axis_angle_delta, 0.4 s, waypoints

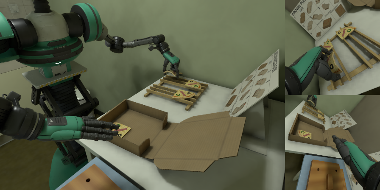R 598 -212 954, 5 17 -98, 33 93 18, 28, tips 56 104 74, 26 140 101, 5 153 102, -17 143 101, -40 124 84. L 406 497 870, 0 0 -100, -100 -5 0, 50, tips 15 -2 125, 15 -92 126, 7 -43 65, -10 -41 58, -21 -40 53. Base. Camera 968 -350 1317, -60 62 -50, 74 67 -4

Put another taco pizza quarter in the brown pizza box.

right position: 0.1 0.0 -0.1; gripper: 2.8; thumb: 0.0 0.0 0.0; index: 0.0 0.3 -0.4; middle: 0.0 0.1 0.0; ring: -0.1 0.3 -0.5; little: 0.0 0.1 -0.1
left position: 1.0 -6.4 3.7; rotation: 0.00 -0.74 -0.68 0.4; gripper: 3.2; thumb: 0.0 -0.9 0.0; index: 0.0 0.8 0.0; middle: 0.0 -0.2 -0.2; ring: 0.0 0.0 0.0; little: 0.0 0.0 0.0
base: 0.0 0.0 0.0
